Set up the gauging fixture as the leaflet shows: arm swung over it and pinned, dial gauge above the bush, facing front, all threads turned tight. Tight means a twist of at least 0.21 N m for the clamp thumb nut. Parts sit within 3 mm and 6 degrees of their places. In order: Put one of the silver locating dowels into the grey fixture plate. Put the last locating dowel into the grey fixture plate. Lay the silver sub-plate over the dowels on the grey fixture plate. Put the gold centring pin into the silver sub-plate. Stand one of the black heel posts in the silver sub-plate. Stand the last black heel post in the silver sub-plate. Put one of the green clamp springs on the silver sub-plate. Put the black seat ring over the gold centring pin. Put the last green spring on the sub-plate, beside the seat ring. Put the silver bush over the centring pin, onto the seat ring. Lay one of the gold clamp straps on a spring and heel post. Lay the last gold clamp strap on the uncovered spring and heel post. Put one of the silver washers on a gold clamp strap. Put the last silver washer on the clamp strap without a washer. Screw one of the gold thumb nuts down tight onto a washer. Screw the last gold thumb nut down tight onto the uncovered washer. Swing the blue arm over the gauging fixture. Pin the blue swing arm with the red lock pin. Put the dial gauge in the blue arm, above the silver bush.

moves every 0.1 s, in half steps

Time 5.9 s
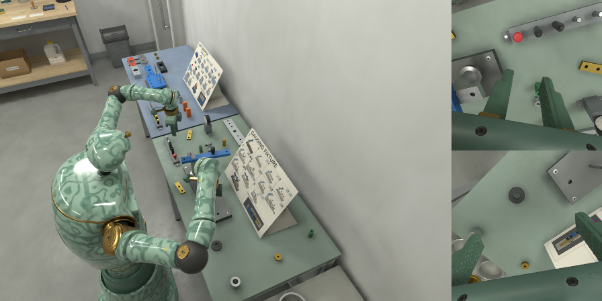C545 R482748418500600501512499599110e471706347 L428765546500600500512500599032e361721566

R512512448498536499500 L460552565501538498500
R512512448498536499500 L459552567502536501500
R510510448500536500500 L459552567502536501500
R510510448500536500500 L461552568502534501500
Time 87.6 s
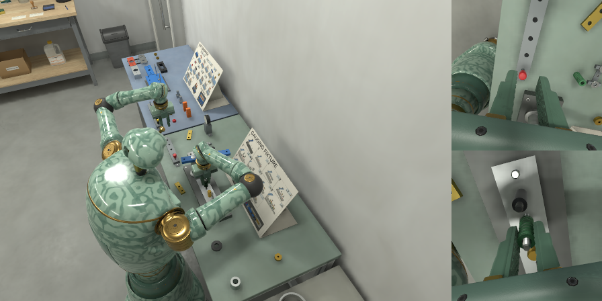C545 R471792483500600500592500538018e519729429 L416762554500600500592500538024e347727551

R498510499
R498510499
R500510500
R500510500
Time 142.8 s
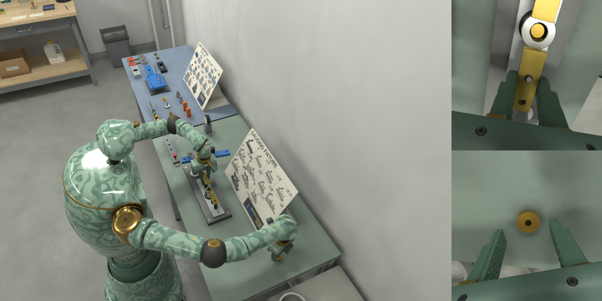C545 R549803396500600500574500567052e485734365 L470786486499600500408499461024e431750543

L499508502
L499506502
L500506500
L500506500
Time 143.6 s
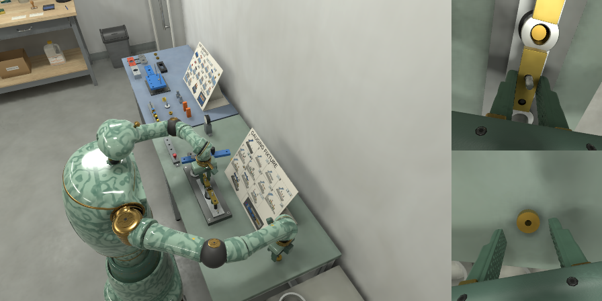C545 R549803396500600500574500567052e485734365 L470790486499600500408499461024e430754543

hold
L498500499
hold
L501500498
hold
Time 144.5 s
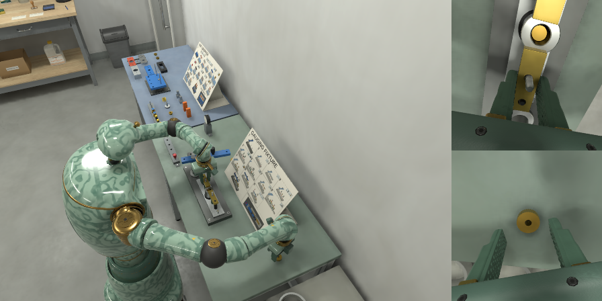C545 R549803396500600500574500567052e485734365 L470790486499600500408499461024e430754543

hold
L500504500500500500510
L500504500500500500508
hold
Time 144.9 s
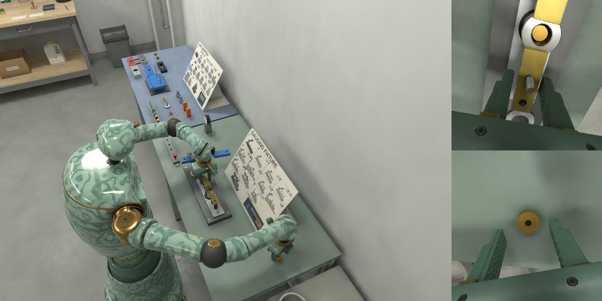C545 R549803396500600500574500567052e485734365 L470791486499600500408499461032e430754543

L498500499498500499500
hold
hold
hold
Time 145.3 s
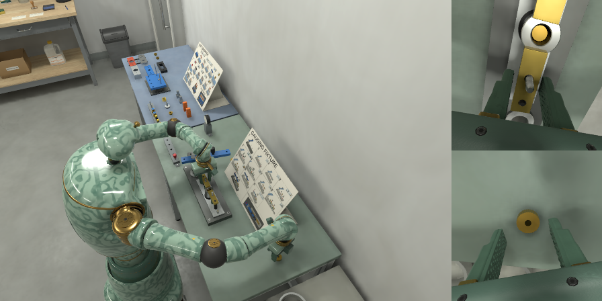C545 R549803396500600500574500567052e485734365 L470791486500600499408499461032e430755543

L500464500500492500500
L497432501500482500500
L491426511500472500500
L482438527500468500512
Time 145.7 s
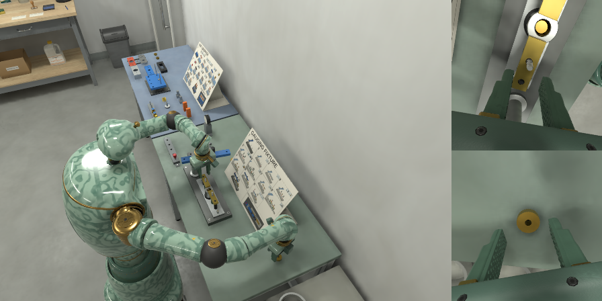C545 R549803396500600500574500567052e485734365 L469779488500600499415500447032e430744545

L471442551502466501500
L462446566501466503500
L461456573499466502500
L468468573500464500500
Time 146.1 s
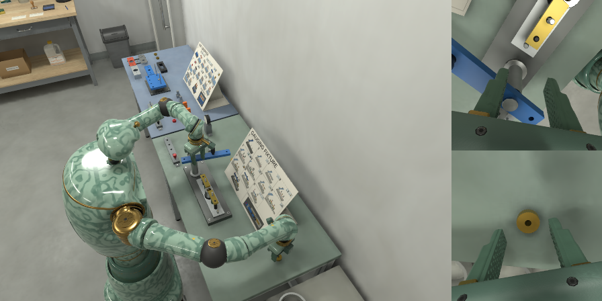C545 R549803396500600500574500567052e485734365 L461769501500600499431500427044e422733557

L481480579502464501500
L492490584501464503500
L505500588501464503500
L514510593500462500500
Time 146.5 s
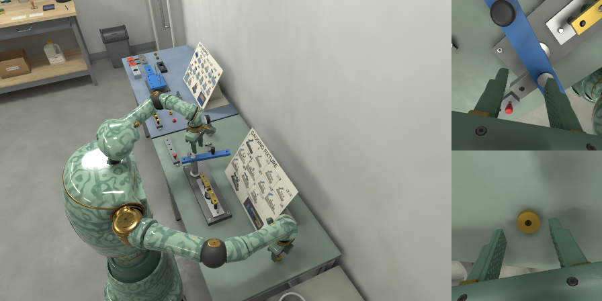C545 R549803396500600500574500567052e485734365 L460767517500600499450499413044e410730566

L523518596500464500500
L529522594502464501500
L532522591502464501500
L531524588502464501500
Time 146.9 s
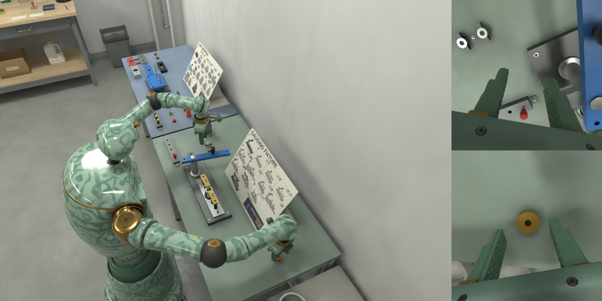C545 R549803396500600500574500567052e485734365 L467772539500600499479499402044e404733570

L527532582503464499500
L525540572503464499500
L522548560501464498500
L517558547501464498500
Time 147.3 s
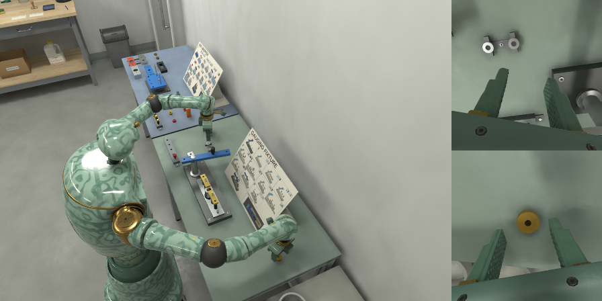C545 R549803396500600500574500567052e485734365 L472781554500600499506499400044e403738571

L513570536503464499500
L509578524502464501500
L506586511500464500500
L503586503501466498500
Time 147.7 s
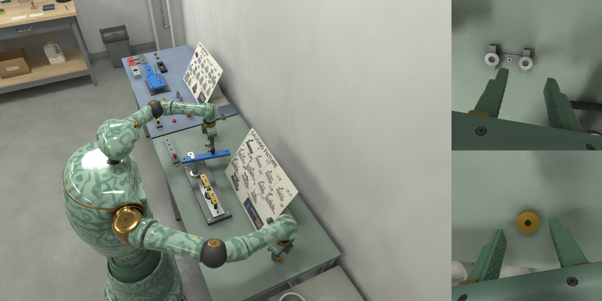C545 R549803396500600500574500567052e485734365 L473798559499600499532500405044e403746571

L500556500501478498500
L499520497
hold
hold
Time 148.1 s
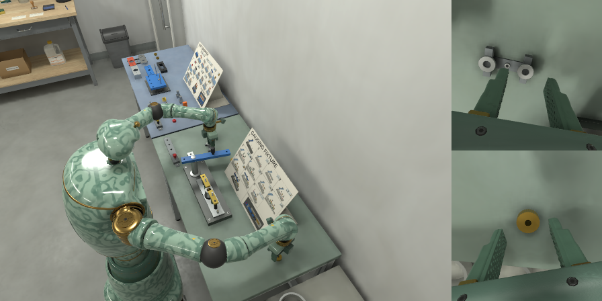C545 R549803396500600500574500567052e485734365 L473803559500600500538500408044e402750571

hold
hold
L497516501
L497530503
L499530502
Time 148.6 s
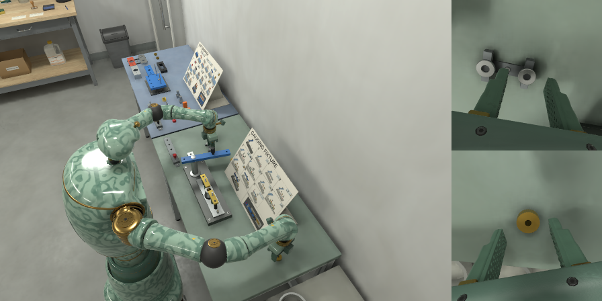C545 R549803396500600500574500567052e485734365 L473807559500600500538500407044e402752570

L500522500
L498512499
L498504499
hold
hold
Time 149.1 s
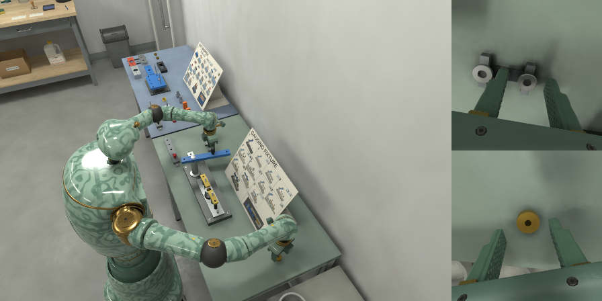C545 R549803396500600500574500567052e485734365 L473810559500600500538500407044e402753570

L500498500500500500460
L500498500500500500460
L498498499500500500468
hold
hold
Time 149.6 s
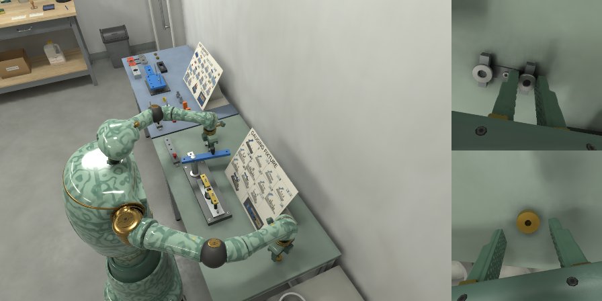C545 R549803396500600500574500567052e485734365 L473810559500600500538500407021e402753570

hold
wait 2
L497472497500490500500
L494444489500480500500
L485424469500474500500
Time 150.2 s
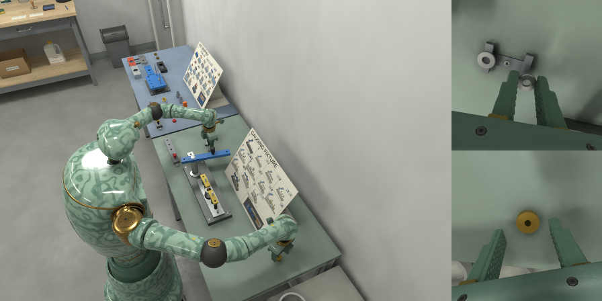C545 R549803396500600500574500567052e485734365 L473804558500600500545500410021e401750571

L477418448500472500500
L471412437501472503500
L468412434498474504500
L469414432499472502500
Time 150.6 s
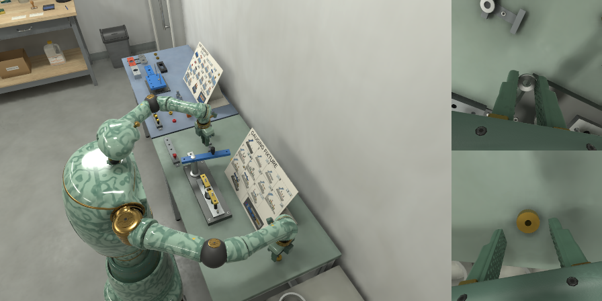C545 R549803396500600500574500567052e485734365 L467784544501600500564500423021e400739573

L468414429499468502500
L469416427498466504500
L472418424498466504500
L480432417499464502500
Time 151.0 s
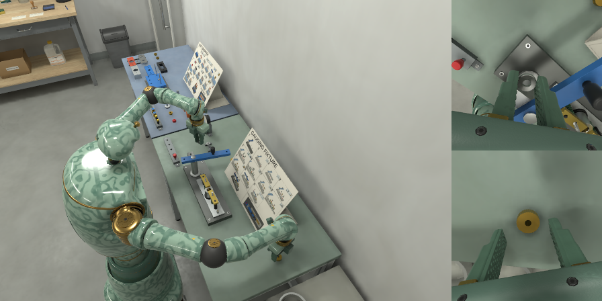C545 R549803396500600500574500567052e485734365 L461767529501600500581500441021e402725571

L490448408499462502500
L503472399499460502500
L514492395499462502500
L524514395500466500500
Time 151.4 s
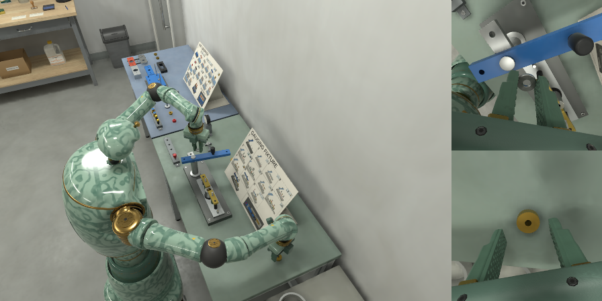C545 R549803396500600500574500567052e485734365 L462762507499600501594501467021e412713561

L532530398498468499500
L532544403498468499500
L531554411498466499500
L523568434498464499500
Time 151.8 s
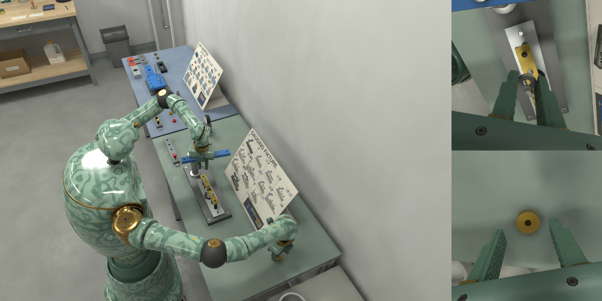C545 R549803396500600500574500567052e485734365 L469773488499600500600501491021e425713547

L515574456499464497500
L505550478499478497500
hold
hold
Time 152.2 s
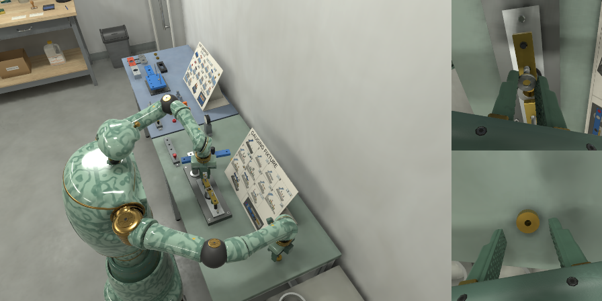C545 R549803396500600500574500567052e485734365 L470781484500600500600500504021e429718543

L499500502500500500500
hold
L499504502
L497508501501500498500
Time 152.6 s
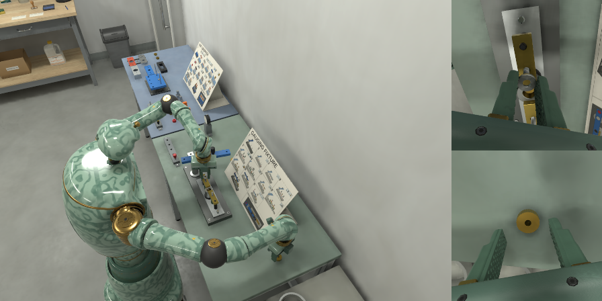C545 R549803396500600500574500567052e485734365 L470782484500600500600500504021e429718543

L497510503
L499508502501500498500
L499506502
L498506499
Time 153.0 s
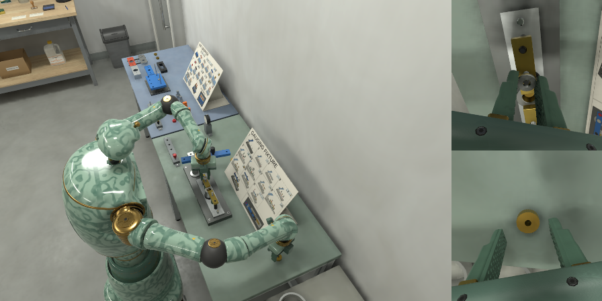C545 R549803396500600500574500567052e485734365 L470783485501600501600499504021e429719543

L498506499
L498510499
L499510502
L497510501
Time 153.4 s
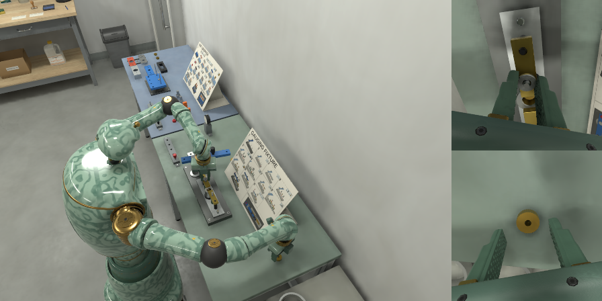C545 R549803396500600500574500567052e485734365 L470785485501600501600499504021e430720543

L497510501
L499512502
L499512502
L497508501
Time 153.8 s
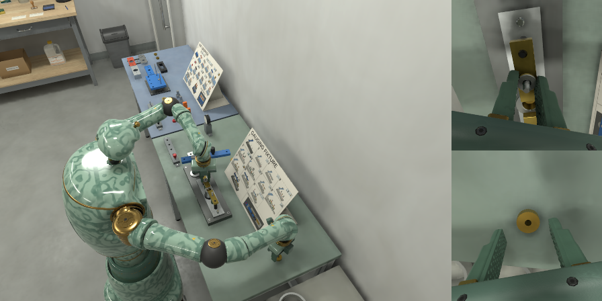C545 R549803396500600500574500567052e485734365 L470788485501600501600499504021e430722543

L497504501500500500510
L497500501500500500509
hold
hold
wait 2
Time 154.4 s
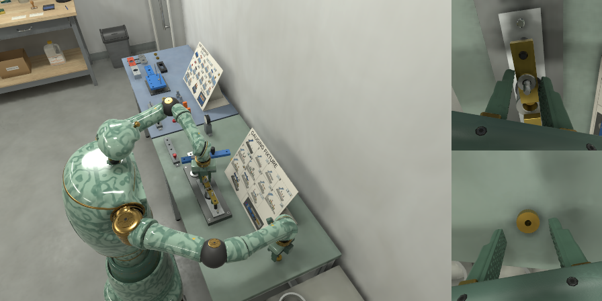C545 R549803396500600500574500567052e485734365 L470788485501600501600499504030e430722544

L500468500500490500500
L499438502500478500500
L495436511500468500500
L489450526502464501514
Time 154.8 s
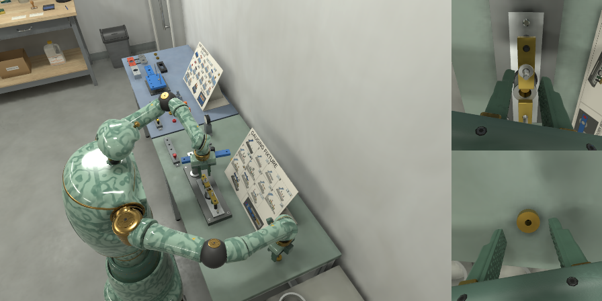C545 R549803396500600500574500567052e485734365 L470778486502600501598498522030e428715544

L481460548501464503500
L474462569499464502500
L469464585500464500500
L467468590500464500500
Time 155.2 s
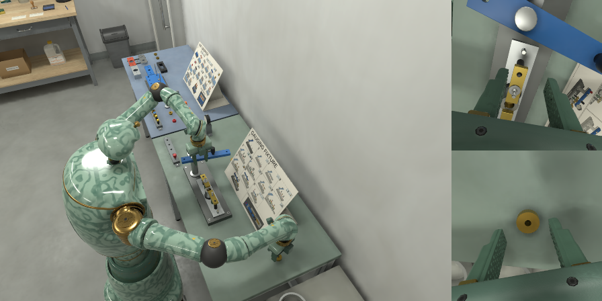C545 R549803396500600500574500567052e485734365 L464770502501600501588498547044e417708553

L468474587501464503500
L470478583501464503500
L475486581502462501500
L482496581500462500500
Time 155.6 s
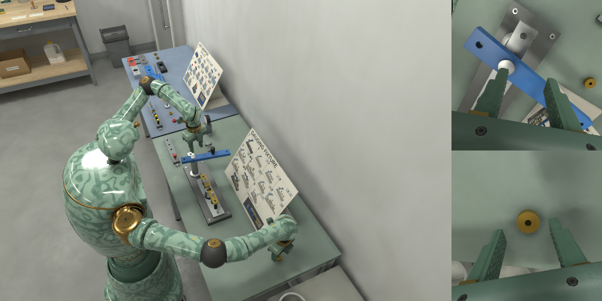C545 R549803396500600500574500567052e485734365 L459766517501600501575499567044e404705563

L488506578500462500500
L496514575502462501500
L501524572501462503500
L506534570499464502500
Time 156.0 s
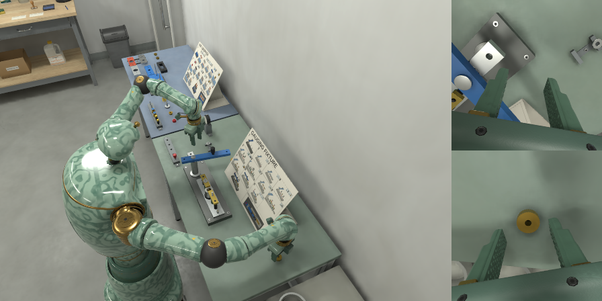C545 R549803396500600500574500567052e485734365 L457769533500600500553500585044e395708569

L513544569500464500500
L518550569502462501500
L521554566503462499500
L521558566501462498500
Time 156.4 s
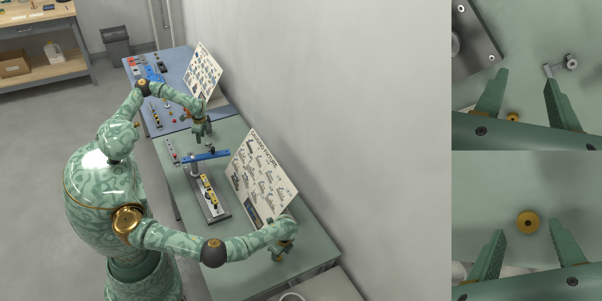C545 R549803396500600500574500567052e485734365 L462781549499600500524500597044e394714572

L521560571501464498500
L522562573501466498500
L524566570501466498500
L523566562500466500500
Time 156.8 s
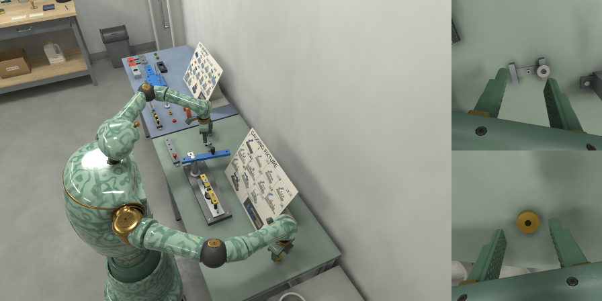C545 R549803396500600500574500567052e485734365 L466795565499600500498500600044e396722573

L517556547500464500500
L509544528501466498500
L505524513502478496500
L501506503501492498500
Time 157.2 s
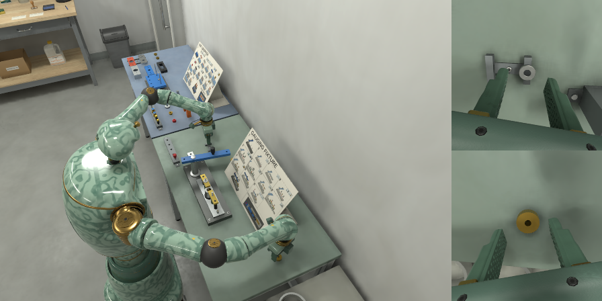C545 R549803396500600500574500567052e485734365 L468803570500600500478500598044e399727573

L500498500
hold
L500502500
L498514499
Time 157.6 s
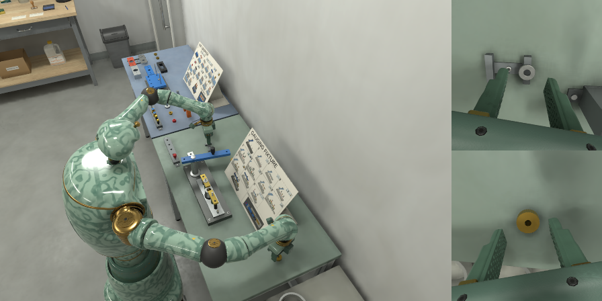C545 R549803396500600500574500567052e485734365 L468803570500600500478500598044e399727573

L498528499e505508498
L498530499
L498524499
L497514501
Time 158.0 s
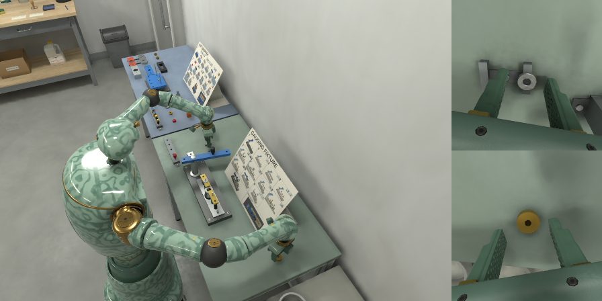C545 R549803396500600500574500567052e485734365 L468809570500600500478500598044e400729572

hold
hold
L498498499500500500460
L498498499500500500460
L500498500500500500460
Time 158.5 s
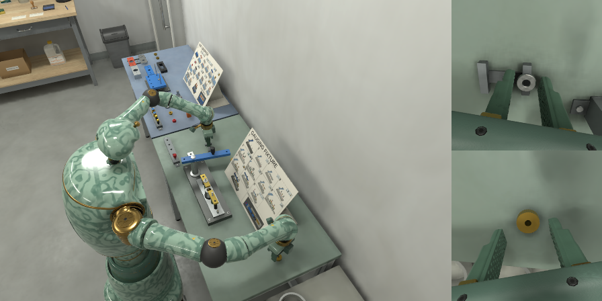C545 R549803396500600500574500567052e485734365 L468810570500600500478500598021e400730572

L500500500500500500479
hold
hold
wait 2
L496466489500506500500
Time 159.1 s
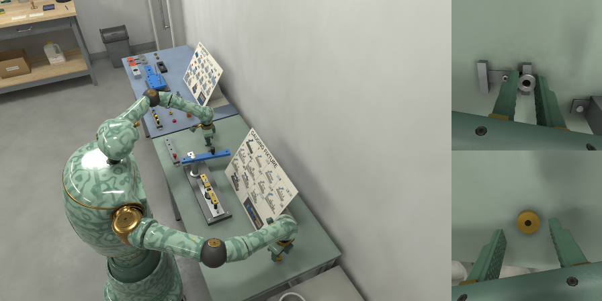C545 R549803396500600500574500567052e485734365 L468810570500600500478500598021e401730572

L495432476500512500500
L490416452500514500500
L487418431500514500500
L486420422500514500500
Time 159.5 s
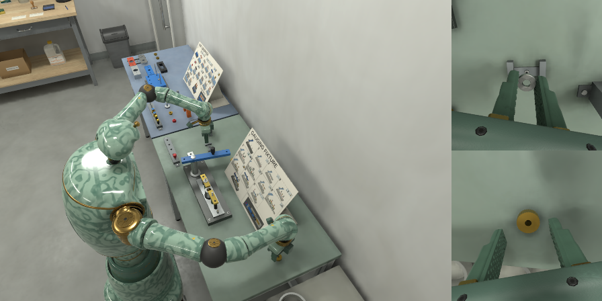C545 R549803396500600500574500567052e485734365 L466794561501600500487500599021e397722573

L485422419499512502500e498446486
L484422417499514502500e507444479
L484422417499516502500
L486422417499516502500
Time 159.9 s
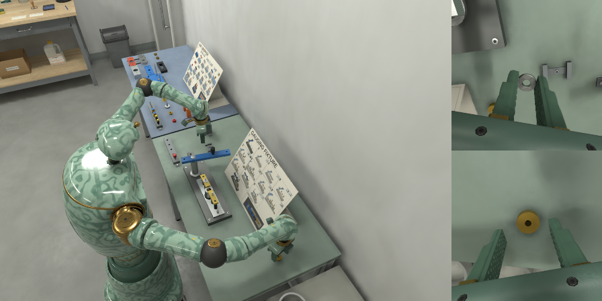C545 R549803396500600500574500567052e485734365 L464778544500600500498500600021e397711569

L486422417499516502500
L485424415500516500500
L487428411500516500500
L494442405499518502500
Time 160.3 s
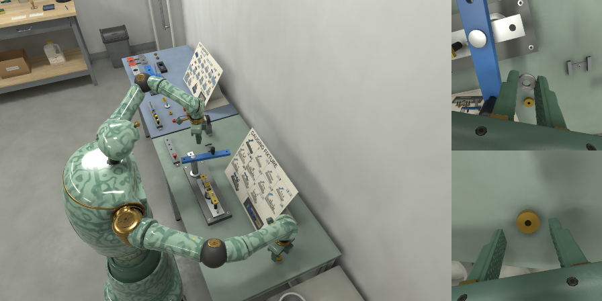C545 R549803396500600500574500567052e485734365 L461763526501600500509500600021e399700563

L503458399499518502500
L514484395500518500500
L521504393498518499500
L528524397498518499500
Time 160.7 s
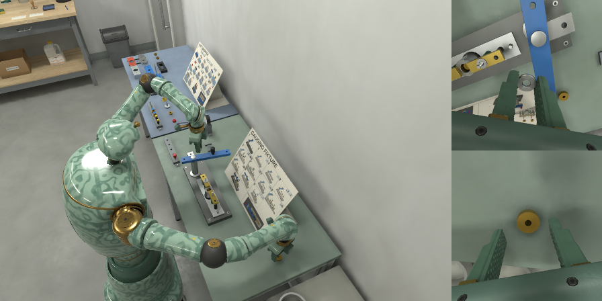C545 R549803396500600500574500567052e485734365 L464758504500600501522499597021e410695551

L533538401498516499500
L535544402498516499500
L536546404498516499500
L535546406499514497500
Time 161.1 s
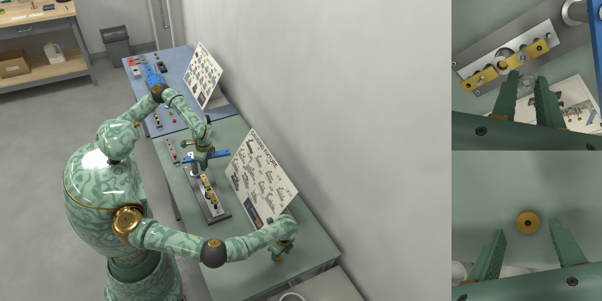C545 R549803396500600500574500567052e485734365 L471767484499600501534500594021e425700536

L534548408499512497500
L532556413499514497500e548540425
L529560425499518497500e540544434
L518540455497512497500
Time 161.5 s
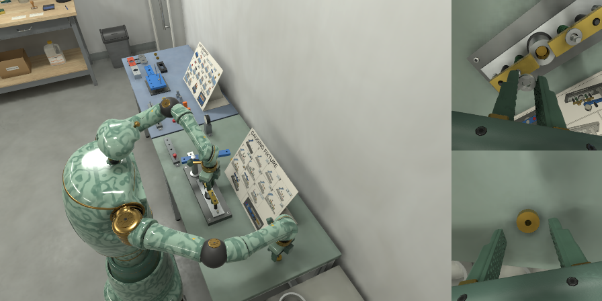C545 R549803396500600500574500567052e485734365 L478779466499600501544499590021e435708520

hold
L500500500
L499498502500500500500
L500500500
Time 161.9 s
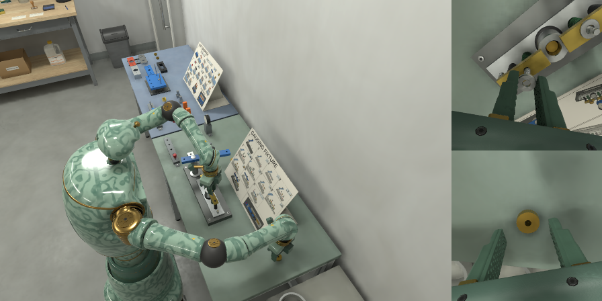C545 R549803396500600500574500567052e485734365 L479780464500600500546500589021e436710519

hold
L498504499
L497508501501500498500
L499510502
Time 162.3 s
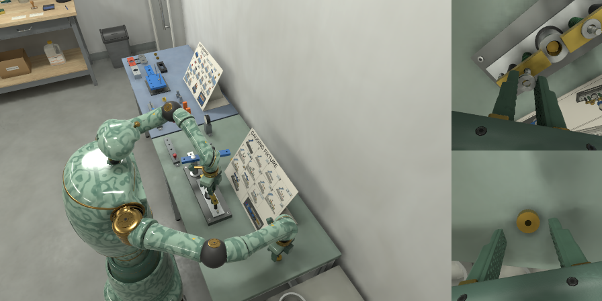C545 R549803396500600500574500567052e485734365 L479782464500600500546500589021e436710519

L499510502
L499508502
L500506500
L498506499
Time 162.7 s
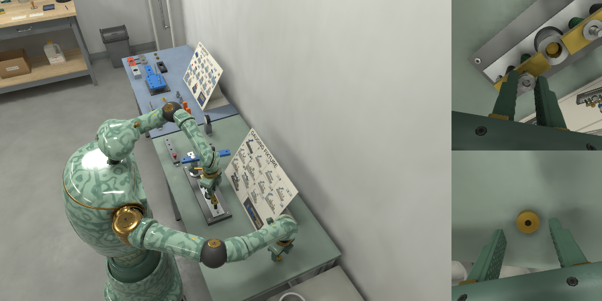C545 R549803396500600500574500567052e485734365 L479784464501600500546499589021e437711519

L498506499
L498508499
L500510500
L498512499
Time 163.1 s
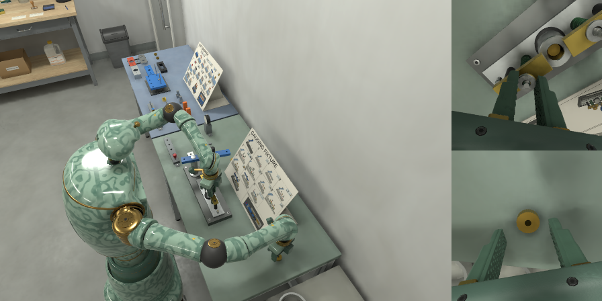C545 R549803396500600500574500567052e485734365 L479786464501600500546499589021e437712519

L498510499
L497510501
L499510502
hold
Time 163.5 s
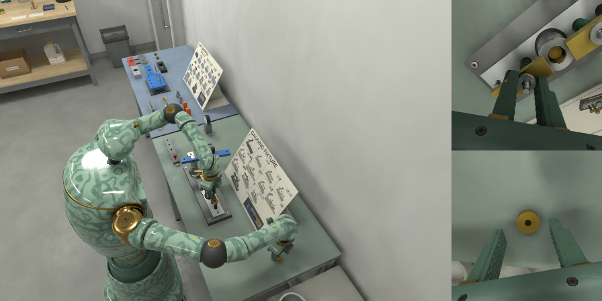C545 R549803396500600500574500567052e485734365 L479788464501600500546499589021e437714519

L498500499500500500510
L498500499
hold
hold
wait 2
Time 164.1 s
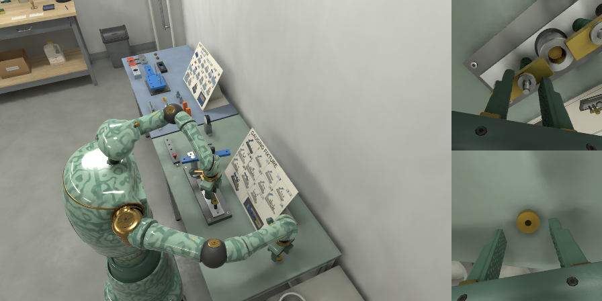C545 R549803396500600500574500567052e485734365 L479788464501600501546499589031e438714519

R499518502 L500458500
R501536503 L497418503
R501538503 L486402522
R499528502 L473414547
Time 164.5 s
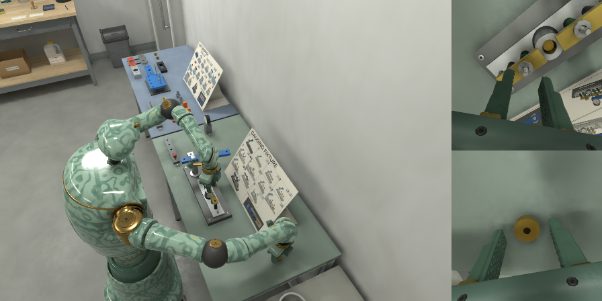C545 R550809396500600500574500567052e485737366 L478775466501600500546499589031e434706521

R497514501 L459438574
R497504501501500498460 L448464593
R500498500500500500460 L443480599e440478592
R500498500500500500460 L442488601e436484586
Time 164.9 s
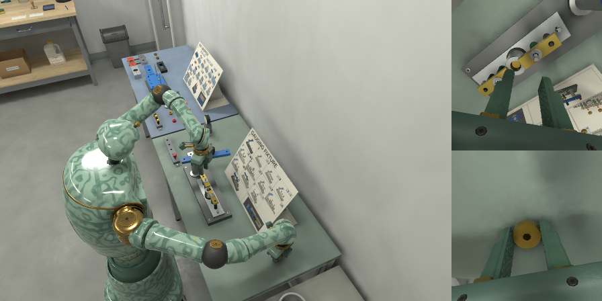C545 R550811396500600500574500567028e486738367 L468766483501600500546499589031e423699539

R498498499500500500490 L440490601
R498498499500500500490 L440490601
R500498500500500500490 L440490602
L441492603
